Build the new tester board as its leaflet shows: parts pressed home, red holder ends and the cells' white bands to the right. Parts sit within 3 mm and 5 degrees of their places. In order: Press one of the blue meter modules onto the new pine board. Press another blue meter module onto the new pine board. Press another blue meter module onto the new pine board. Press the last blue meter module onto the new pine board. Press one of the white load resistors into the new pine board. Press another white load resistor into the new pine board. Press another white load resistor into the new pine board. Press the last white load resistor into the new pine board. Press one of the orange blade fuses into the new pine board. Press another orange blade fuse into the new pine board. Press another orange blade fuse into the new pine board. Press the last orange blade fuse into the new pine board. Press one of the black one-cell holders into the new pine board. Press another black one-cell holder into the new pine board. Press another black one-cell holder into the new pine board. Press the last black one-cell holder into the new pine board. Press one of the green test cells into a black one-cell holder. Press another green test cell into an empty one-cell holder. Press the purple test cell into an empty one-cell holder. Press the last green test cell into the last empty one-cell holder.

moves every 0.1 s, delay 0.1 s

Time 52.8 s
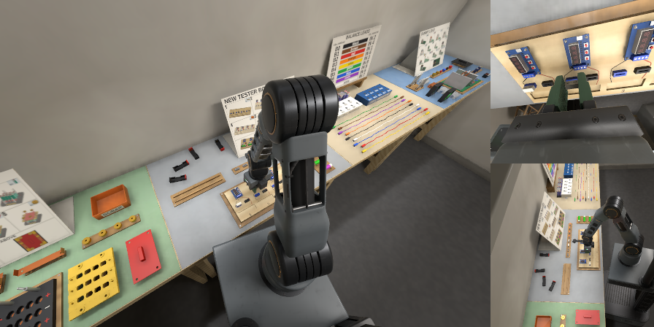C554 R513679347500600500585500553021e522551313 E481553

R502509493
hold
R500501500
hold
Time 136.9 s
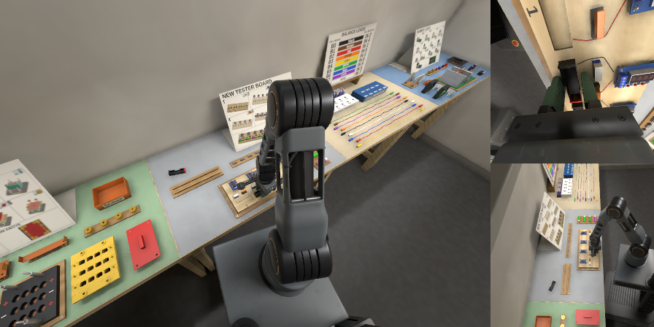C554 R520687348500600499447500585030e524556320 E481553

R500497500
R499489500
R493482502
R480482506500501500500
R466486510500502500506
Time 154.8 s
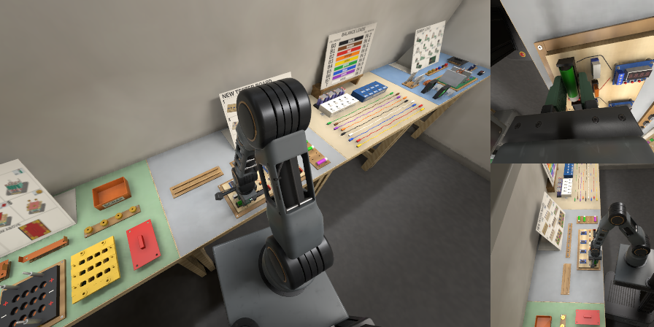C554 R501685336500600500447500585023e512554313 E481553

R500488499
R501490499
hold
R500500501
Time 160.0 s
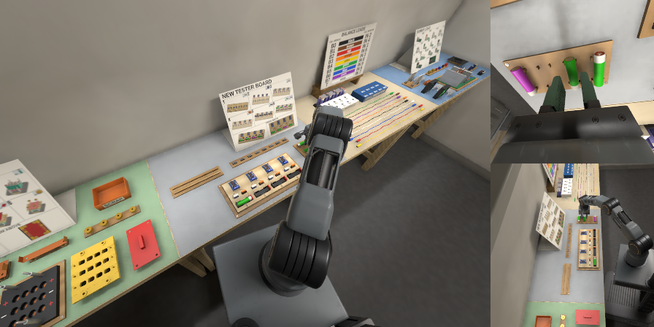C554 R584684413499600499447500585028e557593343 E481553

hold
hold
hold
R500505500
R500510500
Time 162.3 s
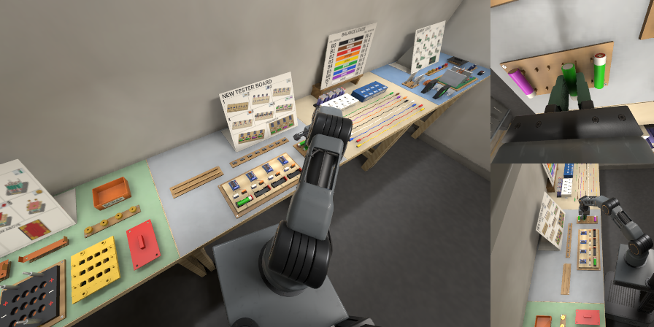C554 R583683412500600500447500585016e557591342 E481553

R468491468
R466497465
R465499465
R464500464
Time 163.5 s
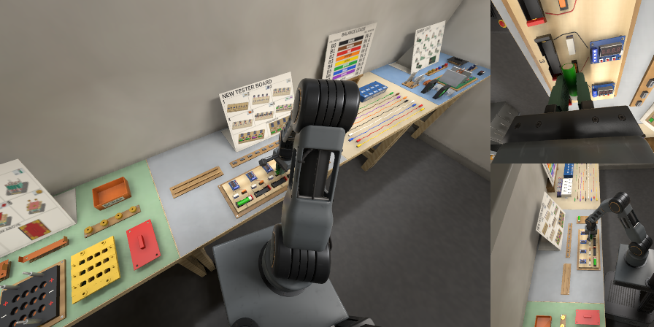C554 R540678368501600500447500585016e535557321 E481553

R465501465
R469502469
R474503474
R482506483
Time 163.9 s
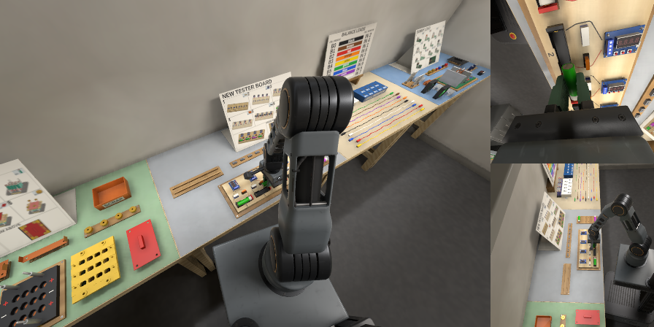C554 R525678353501600500447500585016e528552315 E481553

R490507490
R496505496
hold
hold
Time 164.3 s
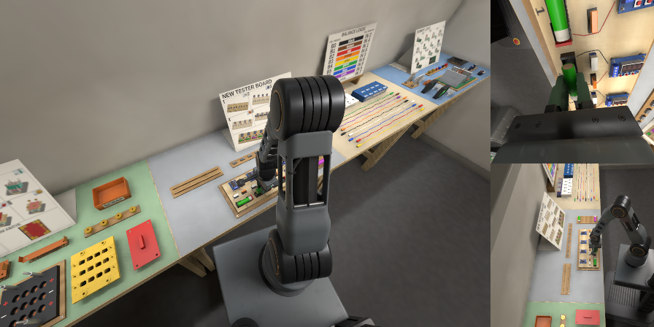C554 R520680348500600500447500585016e525552314 E481553

hold
R500502501
R500505501
R500507500
R500507500
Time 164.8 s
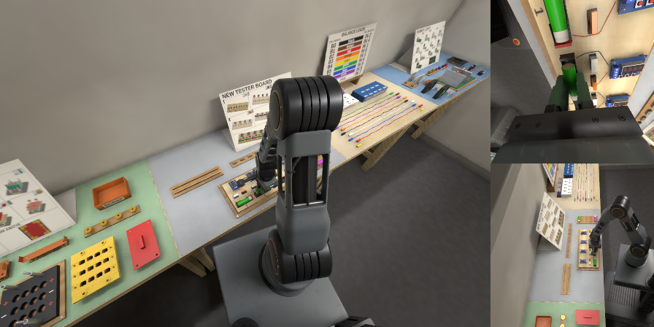C554 R520681348500600500447500585016e525553316 E481553

R500506500
R500505500
R500504500
R500502500500500500510
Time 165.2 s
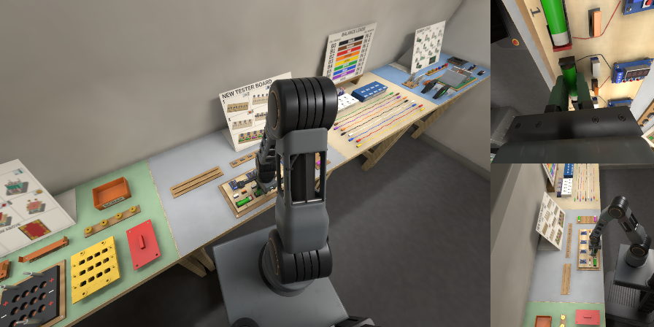C554 R520684348500600500447500585016e524555318 E481553

R500502501500500500507
hold
hold
hold
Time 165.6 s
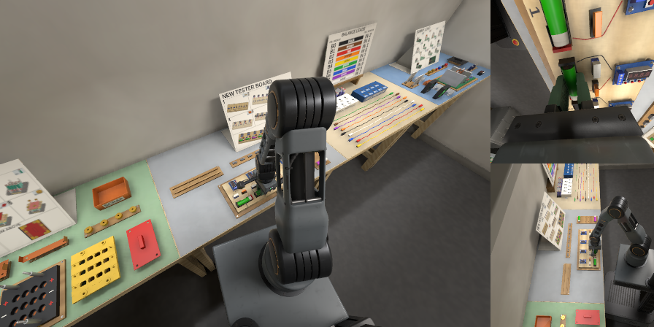C554 R520685348500600500447501585017e524555319 E481553

R500500500
R500499500
R500493500
R500487500
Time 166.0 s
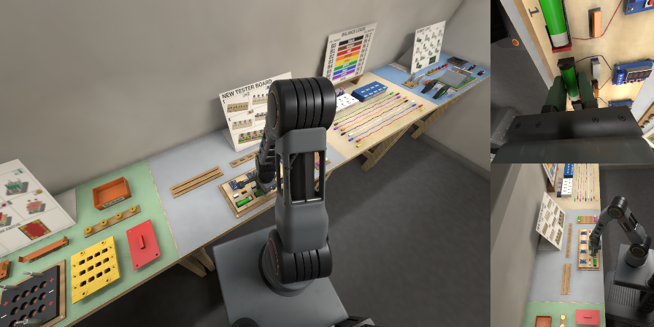C554 R520685348500600500447501585023e524555319 E481553

R501490499
hold
hold
R499500500500500500483
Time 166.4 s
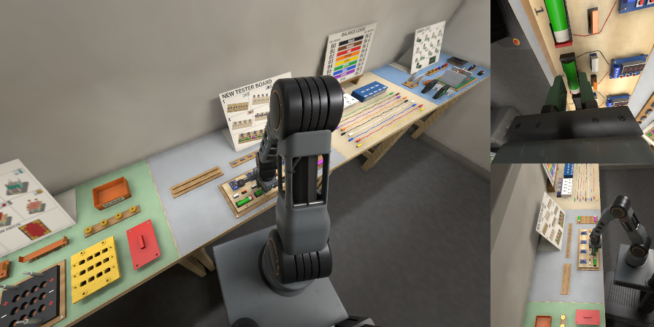C554 R520681348500600500447500585023e525553315 E481553

hold
R500500500
hold
hold
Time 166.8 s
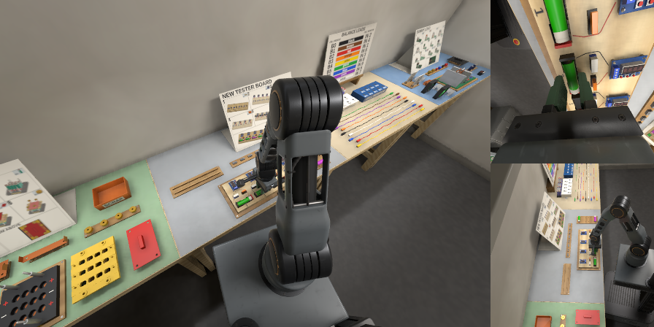C554 R520681348500600500447500585017e525553315 E481553

hold
R500501500
R500503500
R500506501
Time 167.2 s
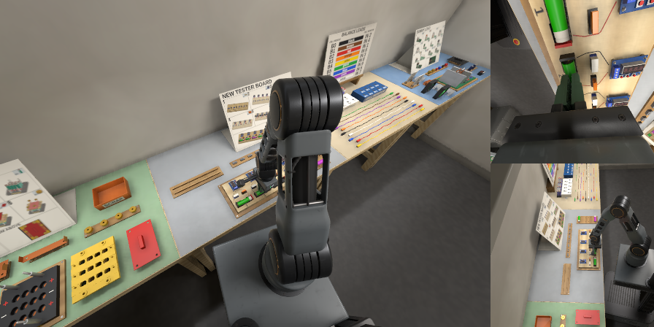C554 R520681348500600500447500585003e525553316 E481553

R500507501
R500507500
R500506500
R500503500500500500505
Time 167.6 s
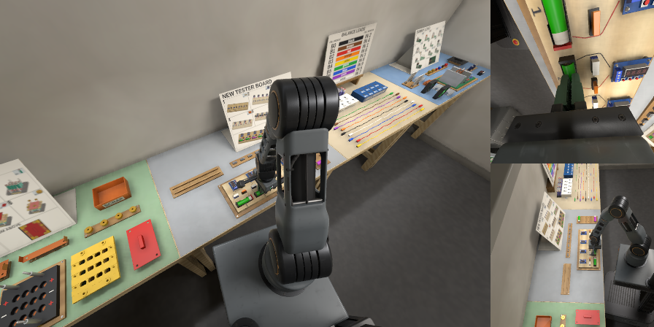C554 R520684348500600500447500585004e525554318 E481553

R500500500
R500497500
hold
hold
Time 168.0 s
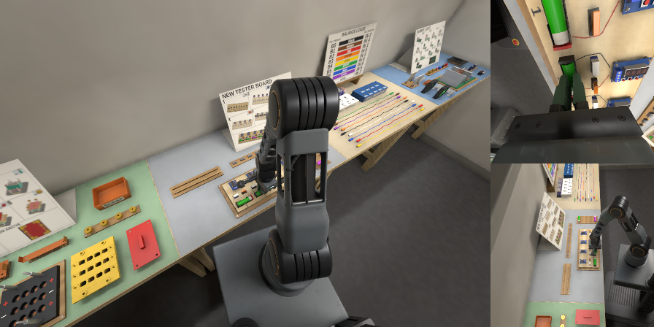C554 R520683348500600500447500585007e525554317 E481553

hold
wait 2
R503492501500500500520
R507485504
R518488510
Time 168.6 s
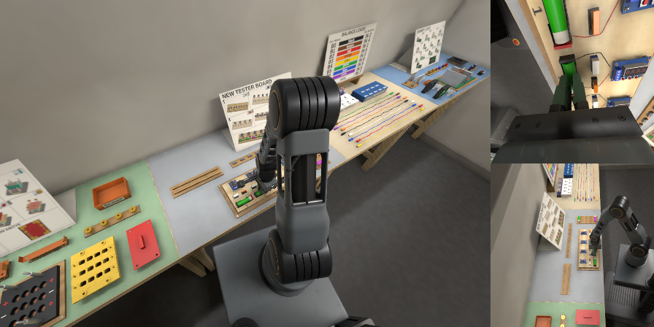C554 R521682348500600500447500585007e525553316 E481553

R531495518
R541499524
R546500526
R547500526
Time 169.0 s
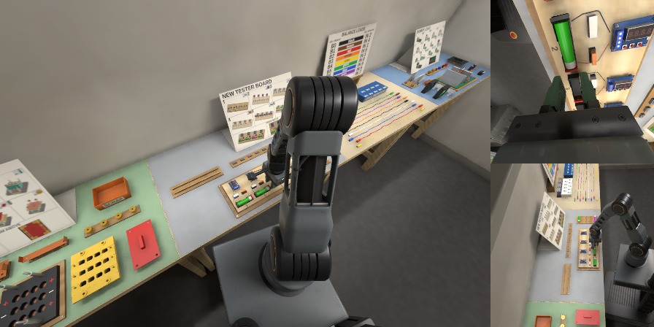C554 R532678355500600500447500585027e532553316 E481553

R548500527
R548500527
R548500527
R547500528
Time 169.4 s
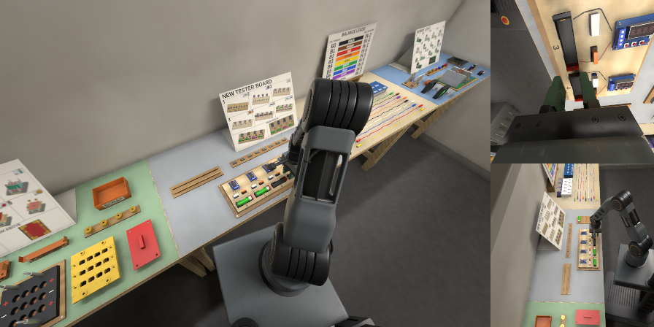C554 R552679367500600499447500585027e542557321 E481553

R547500528
R547500527
R548499527
R547500527
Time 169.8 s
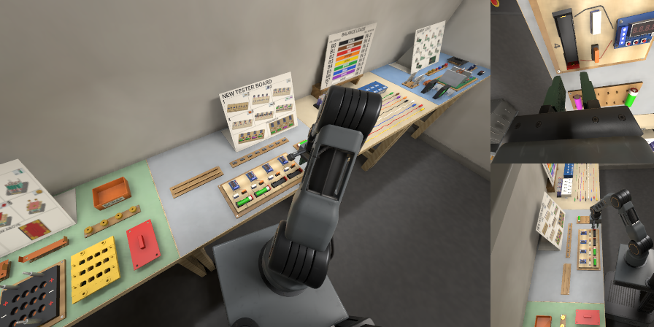C554 R573679379500600499447500585027e552565327 E481553

R545502526
R539507522501500500500
R530512517
R517515510
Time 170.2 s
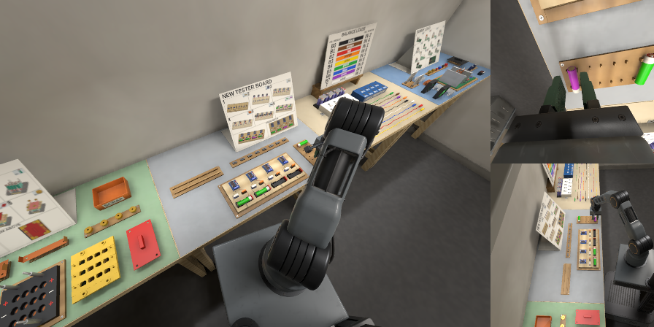C554 R592680390499600500447500585027e562576332 E481553

R507514505
R502508502
hold
hold
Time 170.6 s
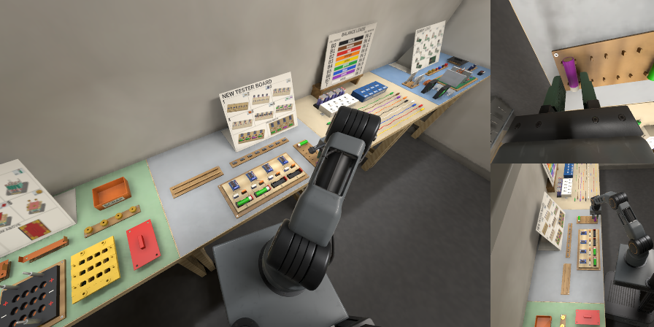C554 R597685393499600500447500585027e565582334 E481553

R499500500
hold
hold
R500505500
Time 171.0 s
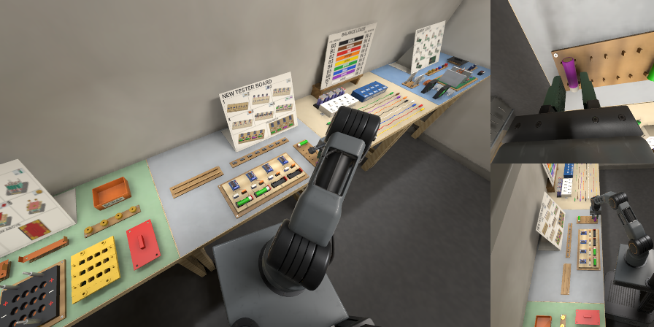C554 R596685393500600500447500585027e565582334 E481553

R499510500
R499511500
R500508500
R500505500
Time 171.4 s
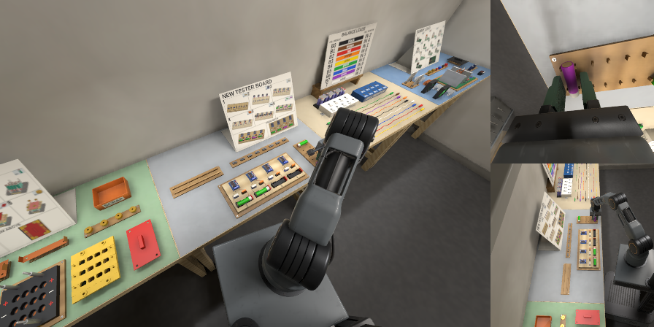C554 R596689393500600500447500585027e565584335 E481553

R500503500
hold
hold
R500500500500500500472
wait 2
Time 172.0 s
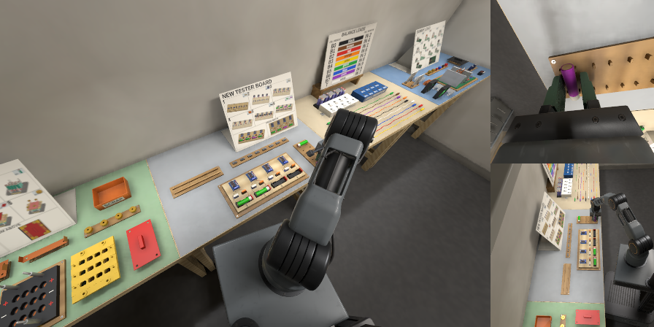C554 R596690393500600500447500585027e565585336 E481553

hold
hold
hold
R500498501
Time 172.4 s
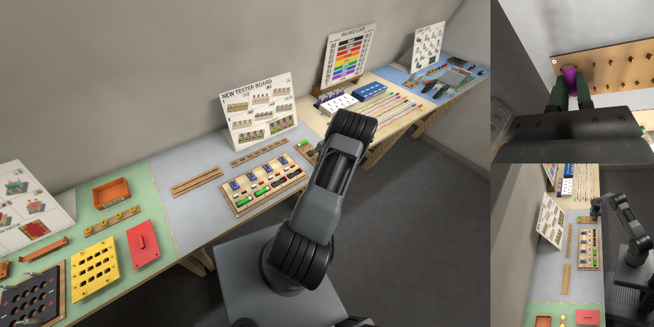C554 R596690393500600500447500585017e565585336 E481553

R499490500
R498481499
R491474494
R481473489
